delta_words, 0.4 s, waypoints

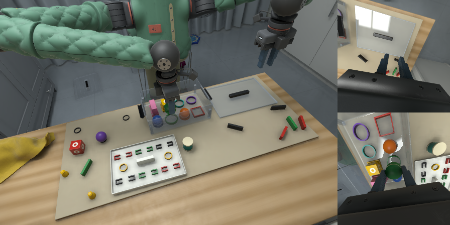R -33 493 473, 0 100 0, 28 0 -96, 42. L 322 405 580, -1 100 0, 96 1 27, 28. Camera 587, -6 74 67, 100 8 0

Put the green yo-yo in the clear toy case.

R left 1 down 33 tipaway 0 close 6 L left 1 tipright 1
